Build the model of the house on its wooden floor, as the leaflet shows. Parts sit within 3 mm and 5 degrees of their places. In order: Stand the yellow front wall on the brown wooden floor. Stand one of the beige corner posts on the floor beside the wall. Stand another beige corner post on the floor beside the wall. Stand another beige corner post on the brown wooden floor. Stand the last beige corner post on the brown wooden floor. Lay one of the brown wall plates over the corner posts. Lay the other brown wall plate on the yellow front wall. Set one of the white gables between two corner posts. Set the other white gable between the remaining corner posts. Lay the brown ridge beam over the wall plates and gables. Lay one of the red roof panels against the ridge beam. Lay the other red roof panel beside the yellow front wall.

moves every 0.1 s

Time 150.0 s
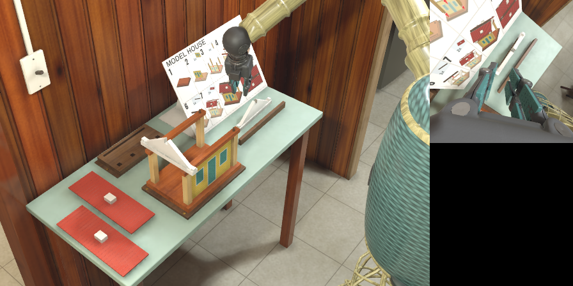C541 R528772635511595530593501465029e619655647

R529520539500518499500
R527522537500517500500
R525525533501515500500
R518527523501511500500
R510527513501506500500
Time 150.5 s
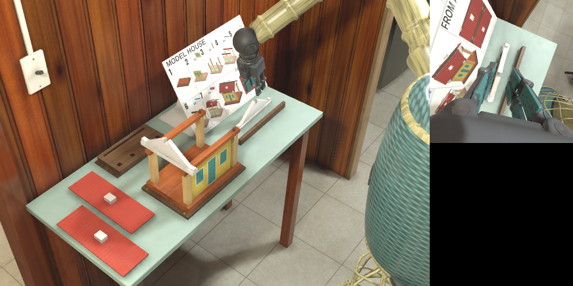C541 R540786652518595526581501441031e628663653

R504521505501503500500e495512504
R501514501e496509503
R500506500
hold
hold
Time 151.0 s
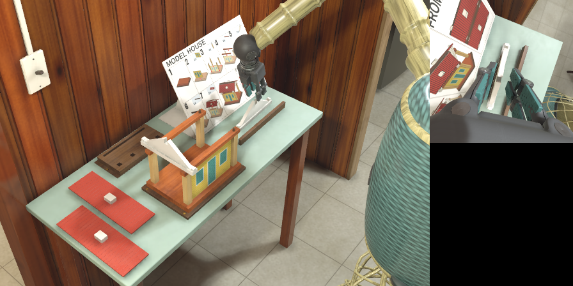C541 R541791654519595526580501439031e626667654

hold
hold
R500508499
R499516499500499499500
R499522499
R499525499
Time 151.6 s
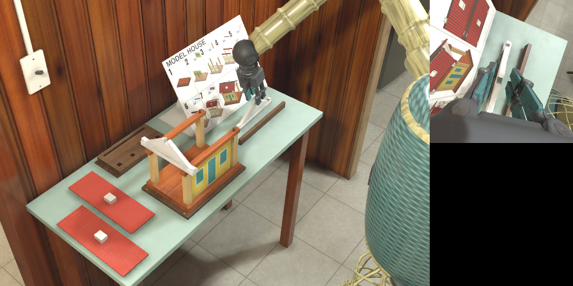C541 R540797653520594527580500440031e623669654

R500524499
R501520499
R500514499
R500508499
R500504499
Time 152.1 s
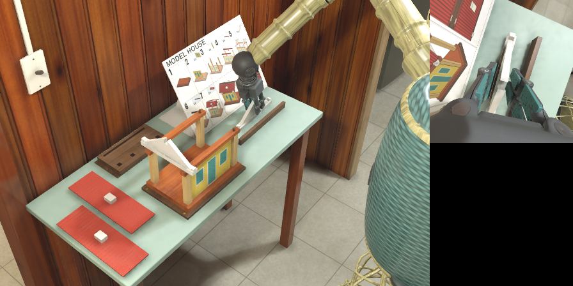C541 R540807653520594527580500440031e618674655

hold
hold
R500499499500500501469
hold
R500499500500500500500
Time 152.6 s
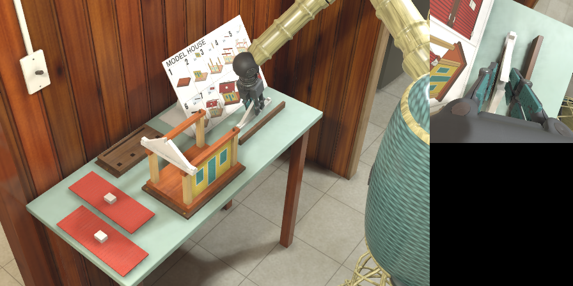C541 R540808653519595527580501440019e619674655

R500500500
R500500499
hold
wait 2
R499489498500499500500
R498477495500497500500
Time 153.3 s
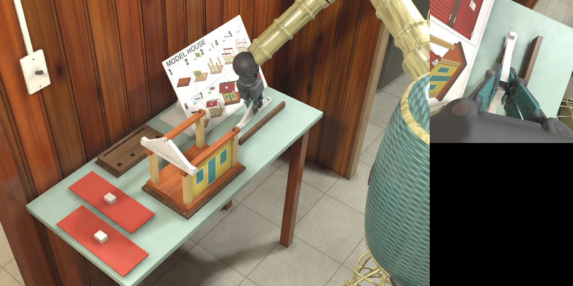C541 R541807653519595526580501440011e619673655

R494467489500492500500
R490463482500486499500
R487465478500483499500
R486471477500483500500
R487475478500483500500
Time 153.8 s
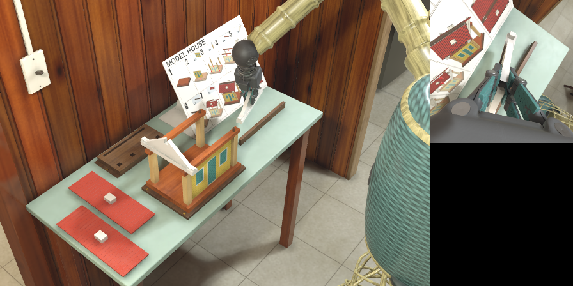C541 R535788644512595531593501463011e622663652

R487477478500482500500
R487478477500482500500
R486477477500483500500e500490495
R487478477500483500500
R487478477500482500500
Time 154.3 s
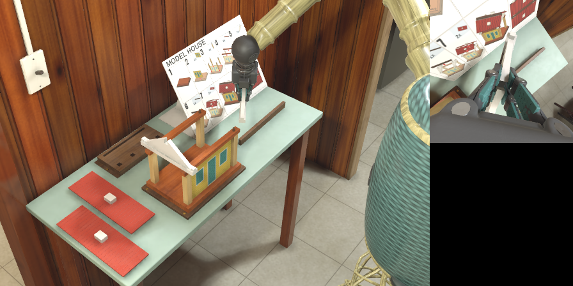C541 R529777632502594533600501492011e622656649

R487478476500482500500
R486478477500483500500
R486478477500482500500
R486479476499482500500
R486479475499483500500
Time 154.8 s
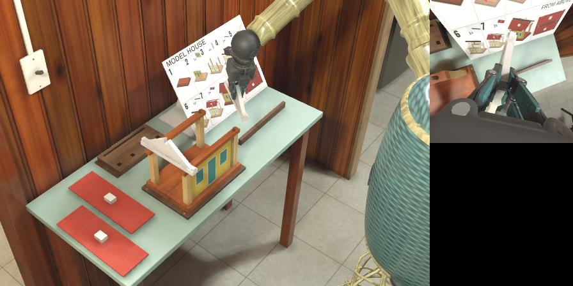C541 R521764618490594532595500530011e621650645

R485479474500483500500
R484480473500482500500
R483482472500482500500
R482484471500483500500
R482486471500483500500
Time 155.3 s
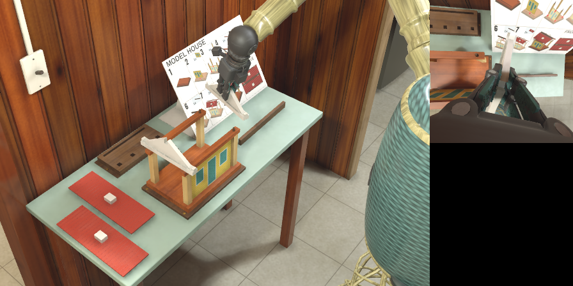C541 R512754603480594527580500560011e617645640

R483491473499484500500
R486497477499486500500e489503498
R489507483500490501500
R493515488500493501500
R496515493
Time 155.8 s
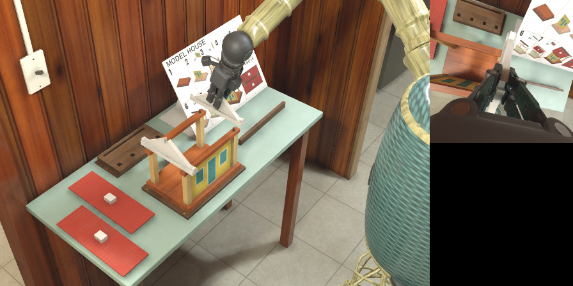C541 R505755592474594522564500577011e609645638

R499512498
R500506500
R501502500
hold
hold
hold
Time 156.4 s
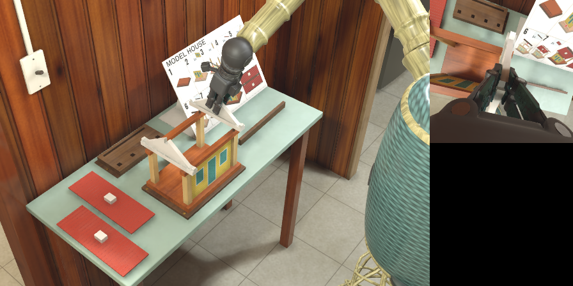C541 R505759591474594521564500577011e608647638

R500500500
R500502500
R500504499
R500504499
R500504500
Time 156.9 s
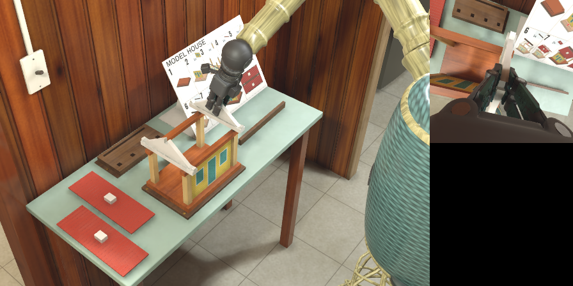C541 R505760591474594521564500577011e607647638

R500504500
R500504500
R500504499
R500504499
R500503500
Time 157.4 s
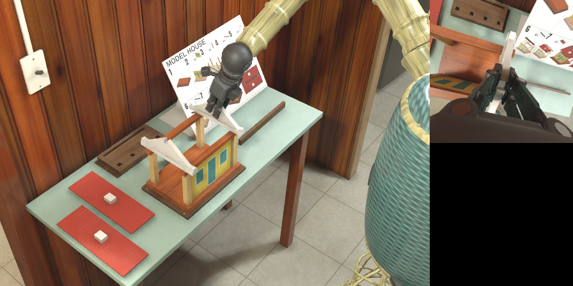C541 R505763591474594521564500577011e606648638

R500503500
R500503499
R500502499
hold
R500501500
hold
hold
R500500500
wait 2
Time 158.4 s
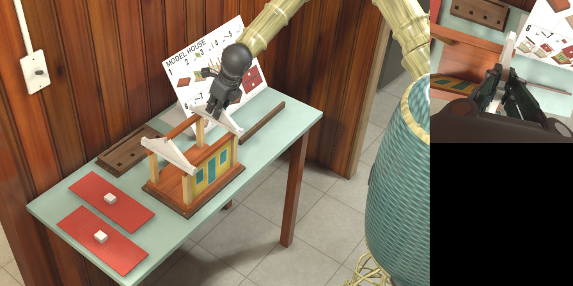C541 R505764592474594521564500577011e606649639

hold
R500500499500500500516
hold
hold
hold
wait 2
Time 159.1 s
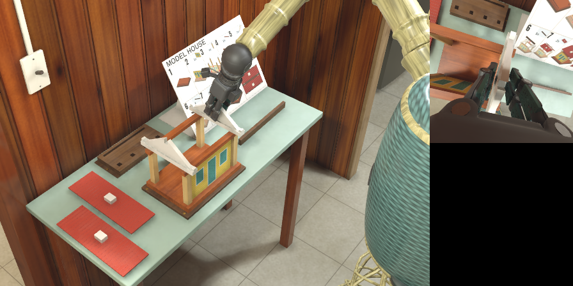C541 R505764591474594521564500577028e606649639

R500488500
R500475500
R501466500500499500500
R503464501500498499500
R507472506500495498500
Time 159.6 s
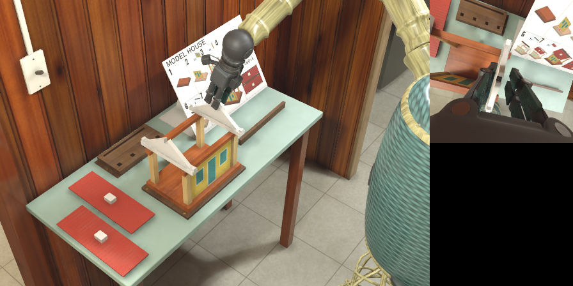C541 R506751592474594520563500578028e612644638

R514483512501491495500
R519494518501487493500
R521502520501485493500
R521508519501484492500
R519512517501483492500
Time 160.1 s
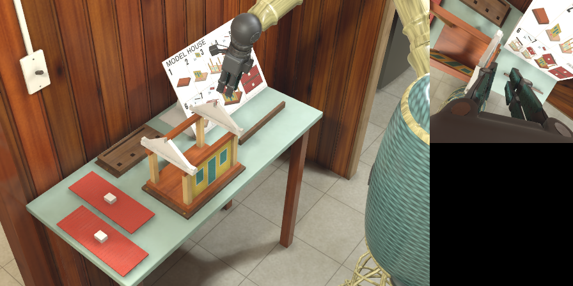C541 R516748601481597517541493591028e625647644

R517514516501483492500
R516515515501484491500
R515516514501484491500
R515517514501484492500
R515518515501484492500
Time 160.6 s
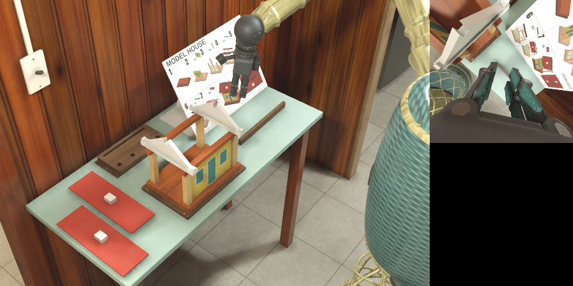C541 R524757610491599514509487599028e630654649

R515518516501484492500
R515519516501484492500
R514520516501483492500e504514507
R514520517501483492500
R515520517501484492500
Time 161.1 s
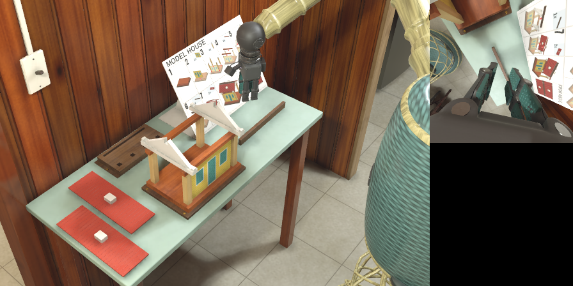C541 R532768619502599515475486596028e633661653

R514520517501484492500
R514521517501484492503
R515522518501484492500
R515522518501484492500
R515523518501484492500
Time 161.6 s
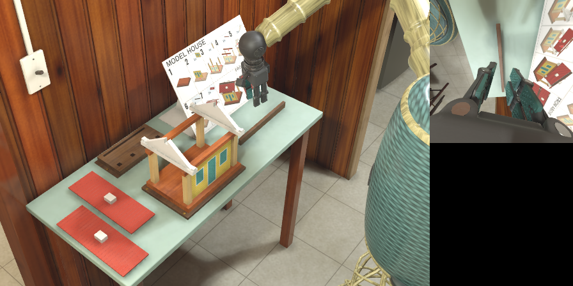C541 R540780630512598518445491583031e633666655

R514524518501483492500
R514528517501484492500
R513531516501485493500
R510532512501489495500
R506529508501493497500
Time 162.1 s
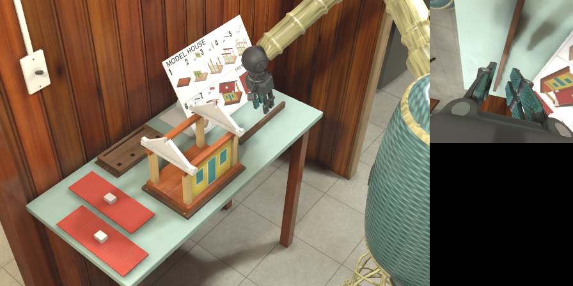C541 R547796639519595524424499565031e629672657

R503523503
R501515500
R500506499500500500500
R500501499
hold
hold
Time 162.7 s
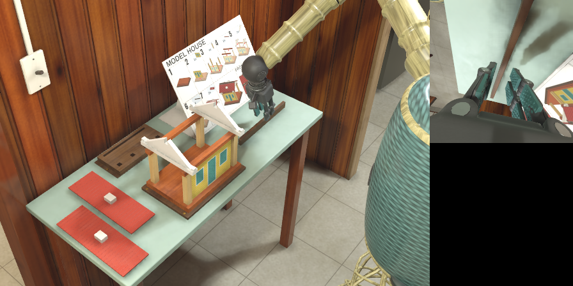C541 R548803640520595525422500562031e626674657

hold
R500507499
R499514498e495509502
R499517499
R499516500
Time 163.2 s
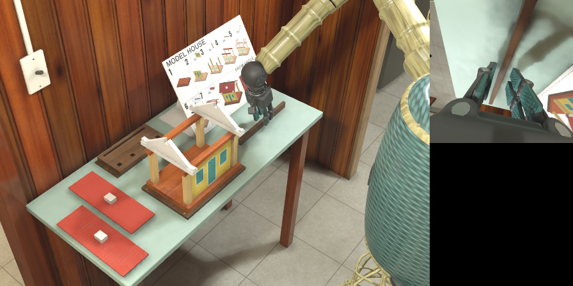C541 R548809640520595525422500562031e624677657

R500512499
R500507498
R500503499
hold
hold
R500500500500499500469
